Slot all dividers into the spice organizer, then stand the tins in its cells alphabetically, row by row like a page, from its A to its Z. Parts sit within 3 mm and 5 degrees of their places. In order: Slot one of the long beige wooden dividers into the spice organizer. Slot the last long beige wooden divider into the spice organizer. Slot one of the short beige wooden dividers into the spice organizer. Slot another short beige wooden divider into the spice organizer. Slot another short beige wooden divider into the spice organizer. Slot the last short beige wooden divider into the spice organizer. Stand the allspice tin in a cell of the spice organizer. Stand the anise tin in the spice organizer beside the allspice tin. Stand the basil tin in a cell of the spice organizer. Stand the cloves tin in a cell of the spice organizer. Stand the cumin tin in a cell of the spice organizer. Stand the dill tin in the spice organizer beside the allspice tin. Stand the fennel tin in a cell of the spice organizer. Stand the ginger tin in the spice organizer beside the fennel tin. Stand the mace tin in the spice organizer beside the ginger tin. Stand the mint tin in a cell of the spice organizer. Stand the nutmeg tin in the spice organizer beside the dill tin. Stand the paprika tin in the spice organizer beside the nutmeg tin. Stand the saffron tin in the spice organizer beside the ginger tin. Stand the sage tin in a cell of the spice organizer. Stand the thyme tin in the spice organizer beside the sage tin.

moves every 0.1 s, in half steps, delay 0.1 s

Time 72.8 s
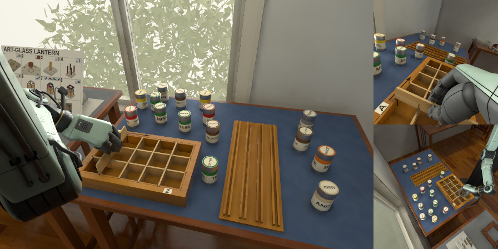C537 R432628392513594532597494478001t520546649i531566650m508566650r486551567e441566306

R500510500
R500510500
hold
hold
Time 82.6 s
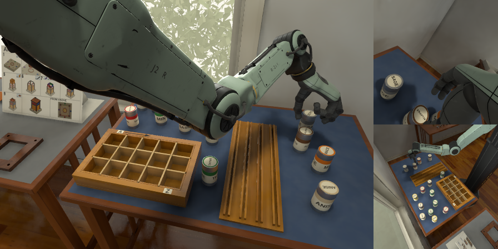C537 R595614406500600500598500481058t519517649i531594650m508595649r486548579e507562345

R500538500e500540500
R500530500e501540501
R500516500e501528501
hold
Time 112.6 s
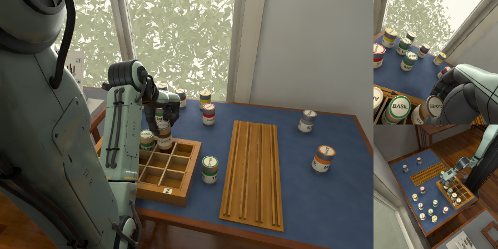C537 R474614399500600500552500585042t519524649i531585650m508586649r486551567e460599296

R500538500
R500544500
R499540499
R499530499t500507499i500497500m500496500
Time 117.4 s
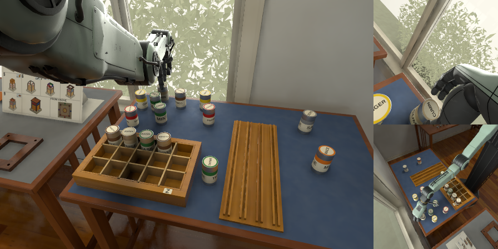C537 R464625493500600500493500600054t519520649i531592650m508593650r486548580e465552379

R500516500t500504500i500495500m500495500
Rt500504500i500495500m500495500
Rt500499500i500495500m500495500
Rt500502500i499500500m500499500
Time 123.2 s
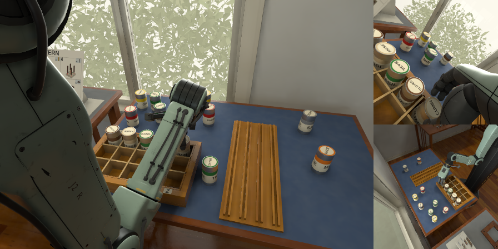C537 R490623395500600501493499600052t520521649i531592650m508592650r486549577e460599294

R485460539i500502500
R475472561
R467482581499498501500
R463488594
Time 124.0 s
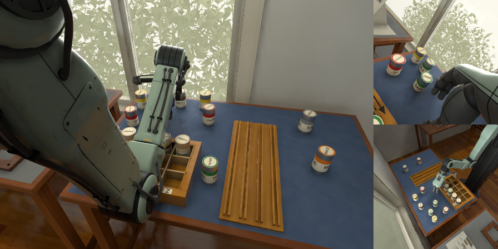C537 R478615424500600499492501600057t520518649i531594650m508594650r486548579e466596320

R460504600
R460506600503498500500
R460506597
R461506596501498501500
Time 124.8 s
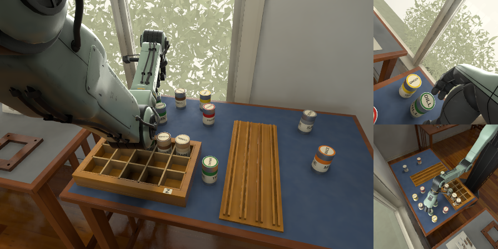C537 R460617466499600499489501599057t520518649i531594650m508595650r486548579e463579354

R491516527
R497518509
R501514499
R503506500501498499500
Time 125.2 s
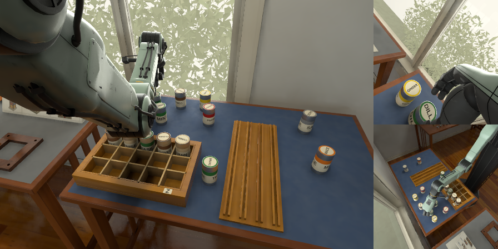C537 R457621473499600500489500599057t520518649i531594650m508595650r486548579e462575359

hold
R500500500
R500502500
R501512499
R501524499t500502500i500498500m500498500
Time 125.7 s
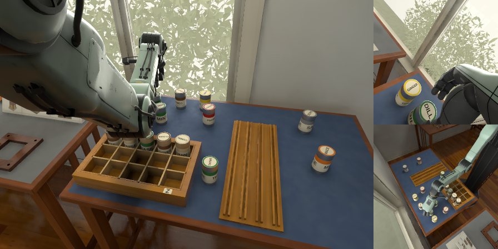C537 R458621473500600500488500599057t520518649i531594650m508595650r486548579e462576359

R501532499t500506500i500495500m500495500
R501532501i500495500m500495500
R500524500i500495500m500495500
R500514500t500504500i500495500m500495500
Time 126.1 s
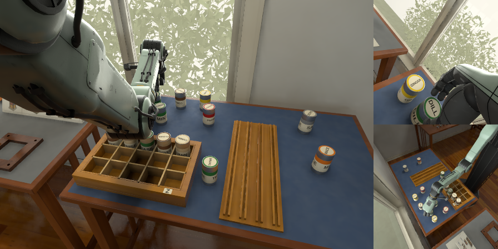C537 R458628473500600500488500599049t520522649i531590650m508590650r486548579e462576358

Ri500495500m500495500
R500502500t500499500i500494500m500495500
Rt500503499i500498499m500499499
Rt500508499i500498499m500498499r500500498
R501498499t501513498i500498499m500497499r500500496
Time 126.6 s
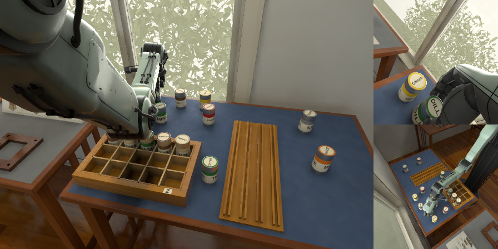C537 R458629473500600500489500599044t519522649i531585650m508585650r486548579e462576358

R500486500i499496500m500496499
R500472500i499494499m500495498r500500496
R499448499m500494498r500500497
R497430494r500501497
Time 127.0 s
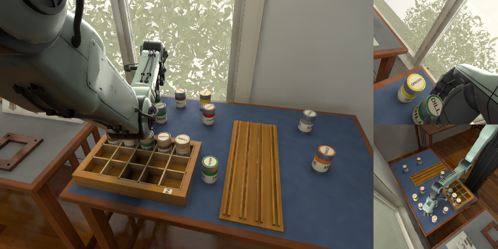C537 R458627473500600500489500599042t520525648i531587650m508586650r486548575e462576358

R488426478500494500500r500501497
R479430458499486501500
R470440436499480501500r500501497
R461448419500476500500
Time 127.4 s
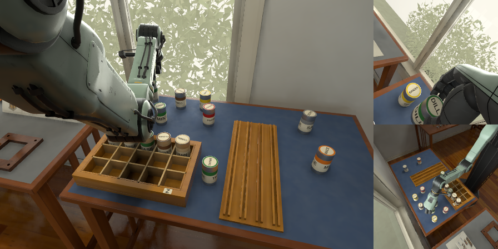C537 R455611468500600500484500599042t520525648i531586650m508586650r486549571e462578356

R455460408499474499500
R452468405497474500500r500501498
R454476403496474502500
R457482401496474502500
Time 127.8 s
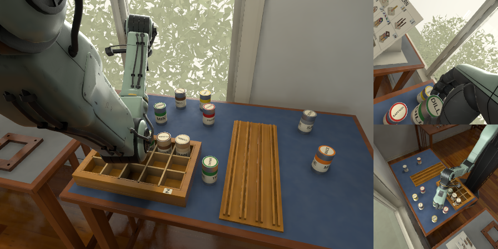C537 R448602452501600501468499595042t520525648i531586650m508586650r486550569e460585346

R455484399497474500500
R455486399499474501500
R457486398499476501500
R459488398497474500500
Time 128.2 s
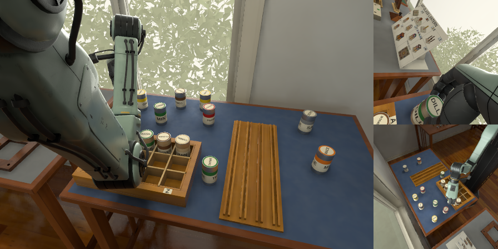C537 R437598427500600501449499586042t520525648i531586650m508586650r486551567e458591333

R459494398497474500500
R462504403497476500500
R467524416496478502500
R474544434496480502500
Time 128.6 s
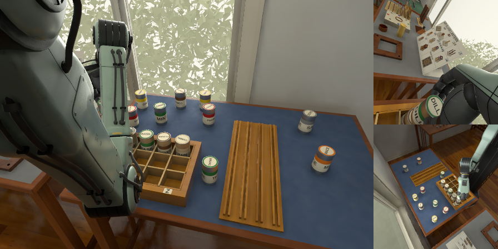C537 R428597405500600502434499575042t520525648i531586650m508586650r486551567e457596320

R483562457497484500500
R491570475499488501500
R496558490
R500536497500498500500
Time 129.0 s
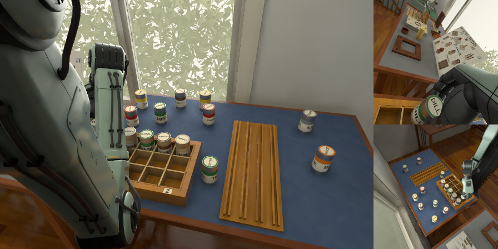C537 R424607395500600500426500567042t520525648i531586650m508586650r486551567e458598307

R500518500
hold
hold
hold
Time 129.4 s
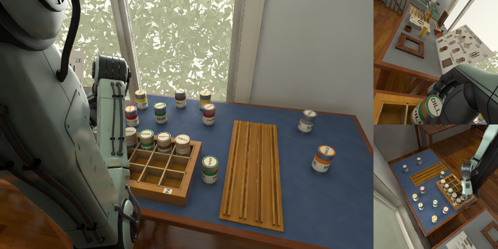C537 R424614395500600500425500566042t520525648i531586650m508586650r486551567e458599304

R500510500
R500526500499500501500
R500540500
R501546499
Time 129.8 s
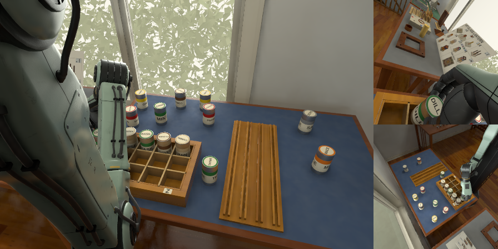C537 R424618395499600500425500566042t520525648i531586650m508586650r486551567e458599303

R500540497
R499528499t501508499i500496499m500496499
R500516500t500503500i500499500m500499500
R500508500t500499500i500501500m500501500
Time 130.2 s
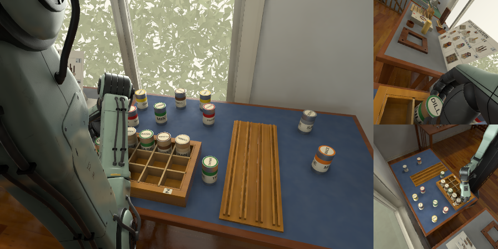C537 R424626394499600499425500566042t520525649i531586650m508586650r486551567e459599299

hold
R500502500t500499500i500501500m500501500
Rt500499500i500501500m500501500
Rt500497500i500503500m500503500
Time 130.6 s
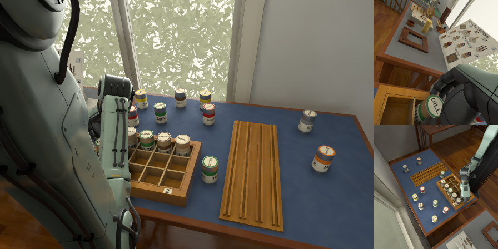C537 R424627394499600500425500566045t520523649i531588650m508587650r486551567e459599298

hold
R500498500t500499500m500503500r500499502
R500488500i500501500r500499506
R501472501t500499500i500502500m500502500r500499506
R503450503500502500500t500497500i500504500m500504500r500499507
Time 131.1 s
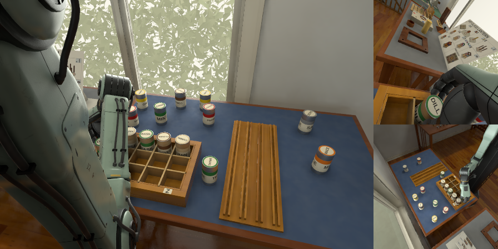C537 R424626394499600500425500566051t520521649i531590650m508591650r486550569e459599299

R506430506500506500500r500499506
R519420518500516500500r500499505
R535420530500526500500
R549432544499534499500
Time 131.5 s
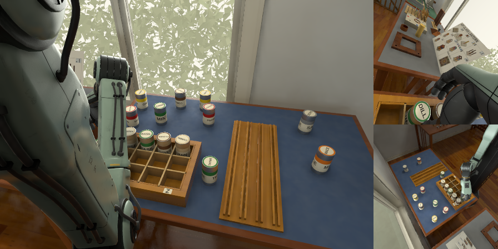C537 R426612396499600500429499570057t519518649i531594650m508595650r486549578e458599305

R561448555499536499500r500500501
R568466562500536500500
R572480563500536500500
R574490565499536499500
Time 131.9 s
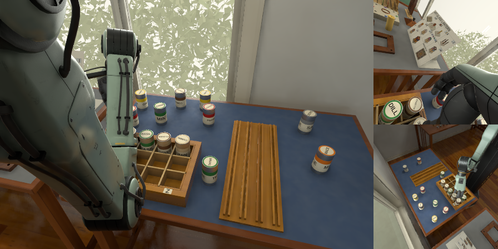C537 R439600408499600500450499587057t520518649i531594650m508595650r486549580e459596317

R574498568500538497500
R574504568501538499500
R572508566501536499500
R575512566501536499500
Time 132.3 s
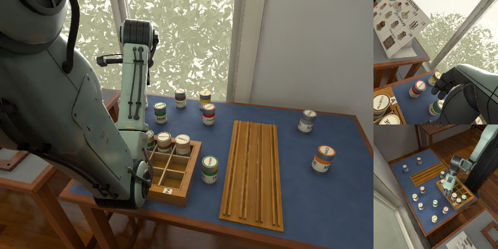C537 R455599422499600499476500597058t520518649i531594650m508595650r486549580e462594327

R574516565501538499500
R574520565501538499500
R572522566503536497500
R572522566503536497500
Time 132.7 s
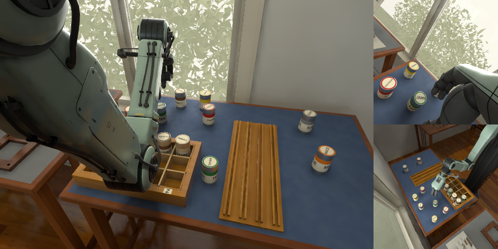C537 R471601437498600499504501600058t520518649i531594650m508595650r486549580e465590335

R571524565501538499500
R571524565501538499500
R571524565500536497500
R571526565501536496500
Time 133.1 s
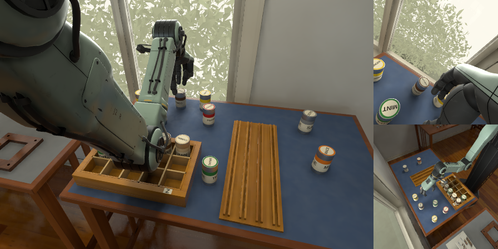C537 R487606451498600499532501595058t520518649i531594650m508595650r486549580e469585345

R571528565503536497500
R567528561501534499500
R564530558501530499500
R553534548503522497500
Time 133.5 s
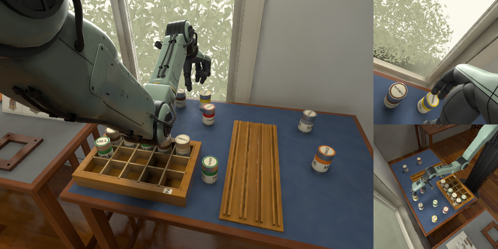C537 R503612465499600499557501582058t520518649i531594650m508595650r486549580e473576357

R543536539503512497500
R525534523501506499500
R509530508
R500520500
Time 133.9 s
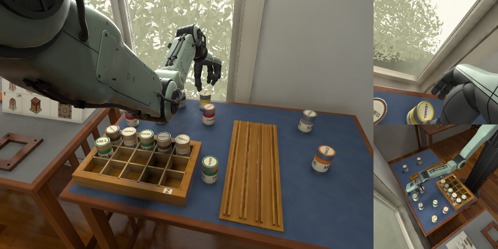C537 R513619474499600499566501575058t520518649i531594650m508595650r486549580e477568365

hold
R497502500
hold
hold
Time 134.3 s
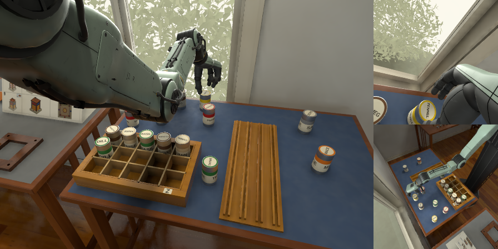C537 R513621474500600500566500575058t520518649i531594650m508595650r486549580e477568365

hold
R500512500
R499524501t500502500i500498500m500498500
R499532501t500505500i500495500m500495500
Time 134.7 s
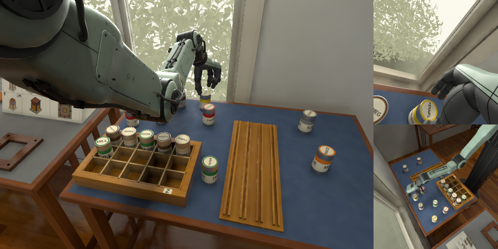C537 R513623474500600500566500575058t520518649i531594650m508595650r486549580e477568365

R499530501
R500524500t500505500i500495500m500495500
R500516500t500504500i500495500m500495500
Rt500504500i500495500m500495500
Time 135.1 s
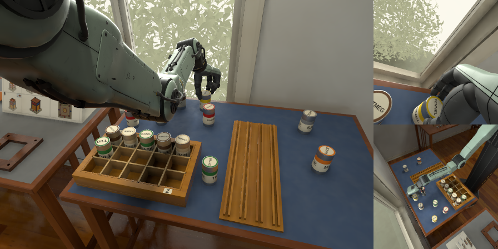C537 R513629474500600500566500575048t520522649i531589650m508590650r486549580e476568365

Rt500499500i500495500m500495500
Rt500502500i499499500m500499500
Rt500507499i499498499m500498499r500500498
Rt501512498i499498499m500498499r500500496
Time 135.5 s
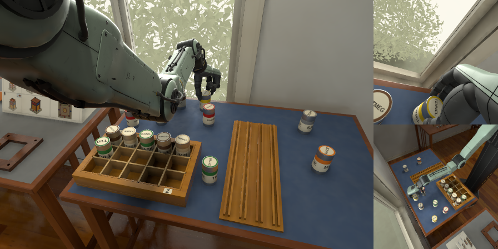C537 R513629474500600500566500575044t520522649i531585650m508586650r486549580e476568365

Rt501512498i500496499m500496498
Ri500495499m499495498r500500496
Rr500500497
Rm500494499r500500497
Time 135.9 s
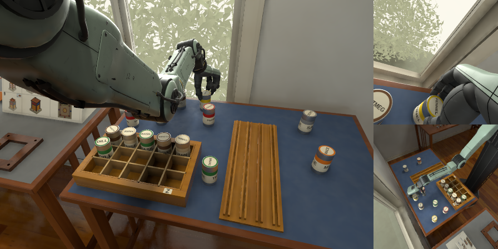C537 R513630474500600500566500575042t520525649i531585650m508587649r486549575e476568365

R500492500r500501497e500494500
R500478500e500480500
R500464500t500510498r500501497e500466500
R500452500e500460500
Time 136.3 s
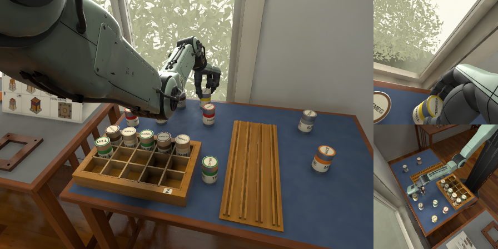C537 R513626474500600500566500575042t520525649i531585650m508586650r486550571e476566365

R501450499r500501497e500462500
R500456500e500464500
R500464500e500464500
R500464500e500462500
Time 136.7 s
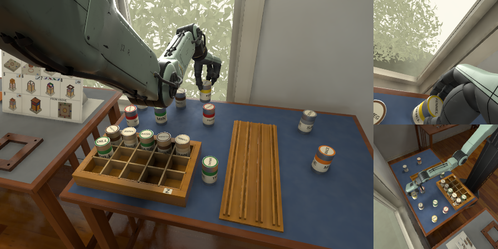C537 R513617474500600500566500575042t520525648i531585650m508586650r486551568e476558365

R500462500e500462500
R500464500e500462500
R499462499r500501499e500462500
R500460500e499462499
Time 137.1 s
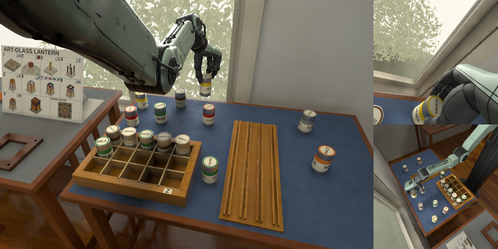C537 R513608474500600500566500575042t520525648i531585650m508586650r486551568e476550365

R500462500e500462500
R500466500e500462500
R500474500e500462500
R500488500e500476500
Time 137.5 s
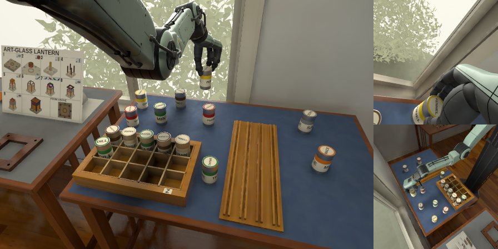C537 R513601474500600500566500575042t520525648i531585650m508586650r486552567e476541365

hold
hold
hold
hold
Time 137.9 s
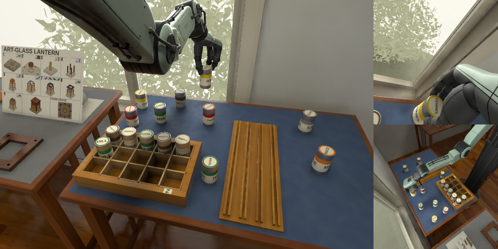C537 R513600474500600500566500575042t520525648i531585650m508586650r486552567e476538365

R493496490
R482496478
R468496461500502500500
R455494449500504500500
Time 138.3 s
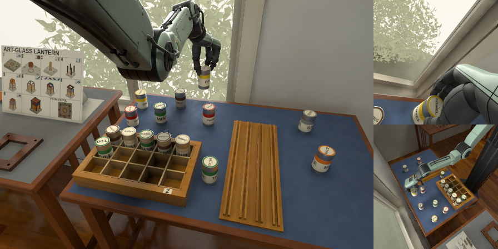C537 R511599472500600500566500575042t520525648i531585650m508586650r486552567e475541362

R442492436500506500500
R435492427500510500500
R430494420497510500500
R430494420497510500500
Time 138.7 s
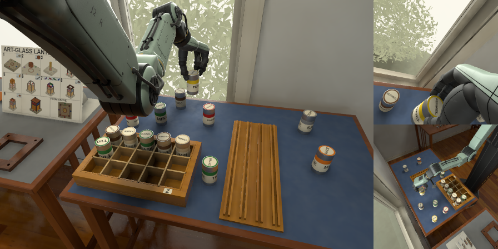C537 R499598459500600501570499572042t520525648i531585650m508586650r486552567e468553349

R432494421499512501500
R432494421499512501500
R430492422497510500500
R429492421497510500500
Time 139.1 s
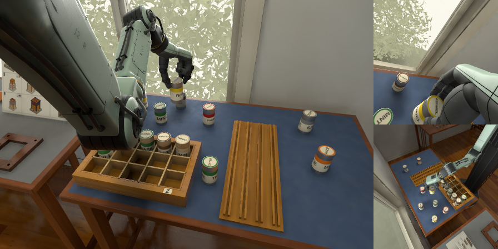C537 R484596441500600501576499566042t520525648i531585650m508586650r486552567e461561334

R430494420497510500500
R432494421497510500500
R430494422497512503500
R430494422497512503500
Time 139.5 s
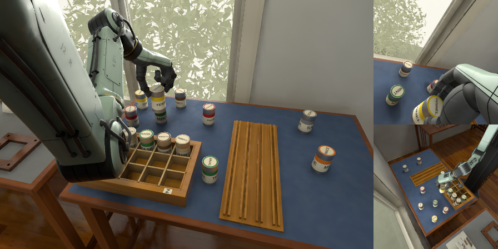C537 R467595422501600501581499559042t520525648i531585650m508586650r486552567e456566321

R430496422497510500500
R430500422497510500500
R430510422499510501500
R435522427499510501500
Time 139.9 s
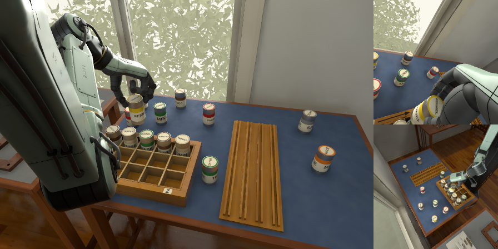C537 R452594405500600501586499552042t520525648i531585650m508586650r486552567e454568310

R446538438497510500500
R459554453496510502500
R472566471
R483566483499502501500
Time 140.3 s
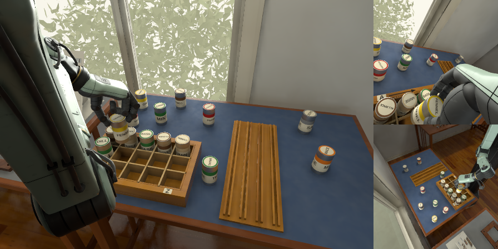C537 R441604392500600501589499545042t520525648i531585650m508586650r486552567e455569302

R491552492
R499532499
R501514499
R501504499
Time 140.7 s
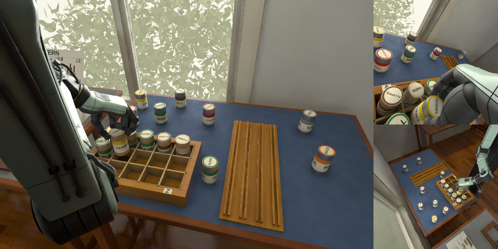C537 R439614391500600500589500545042t520525648i531585650m508586650r486552567e456569299

R500500500
hold
R500502500t502510498
R499512501499500499500
R497524503496500496500
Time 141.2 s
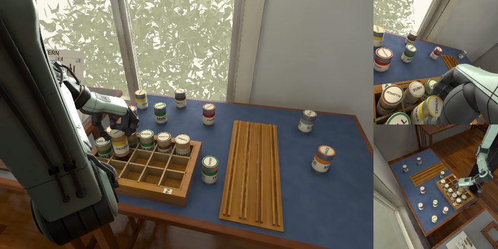C537 R439614391500600500589500545042t520525648i531585650m508586650r486552567e456569299

R497538503
R500546503
R501540499
R501528499t500508499i499496499m500496498
